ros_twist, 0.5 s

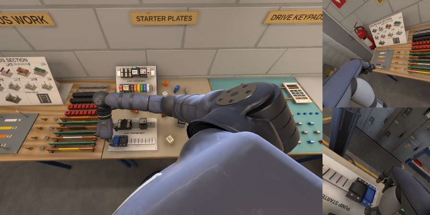R 437 -33 74, -1 -1 -100, -71 70 0, 44, tips 16 6 124, 15 86 125, 7 44 67, -10 41 58, -22 41 54. L 494 359 431, 0 0 -100, -100 0 0, 96, tips 15 12 123, 21 -106 124, 4 -106 125, -13 -107 122, -28 -104 102. Base. Head -44 57. Camera 100 -47 728, 39 -37 -84, -69 -72 0

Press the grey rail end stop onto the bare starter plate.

right_twist: {linear: {x: -0.011, y: -0.203, z: 0.069}, angular: {x: 0.00, y: 0.00, z: -0.58}}
right_gripper: {position: 0.024}
right_thumb: {thumb_x: -0.002, thumb_y: 0.027, thumb_z: 0.002}
right_index: {index_x: 0.001, index_y: -0.032, index_z: 0.002}
right_middle: {middle_x: 0.000, middle_y: 0.000, middle_z: 0.009}
right_ring: {ring_x: 0.000, ring_y: -0.002, ring_z: 0.012}
right_little: {little_x: 0.002, little_y: -0.002, little_z: 0.009}
left_twist: {linear: {x: 0.000, y: 0.000, z: 0.000}, angular: {x: 0.00, y: 0.00, z: 0.00}}
left_gripper: {position: 0.096}
left_thumb: {thumb_x: 0.000, thumb_y: 0.000, thumb_z: 0.000}
left_index: {index_x: 0.000, index_y: 0.000, index_z: 0.000}
left_middle: {middle_x: 0.000, middle_y: 0.000, middle_z: 0.000}
left_ring: {ring_x: 0.000, ring_y: 0.000, ring_z: 0.000}
left_little: {little_x: 0.000, little_y: 0.000, little_z: 0.000}
cmd_vel: {linear: {x: 0.000, y: 0.000}, angular: {z: 0.000}}
head: {pan: 0.00, tilt: 0.00}
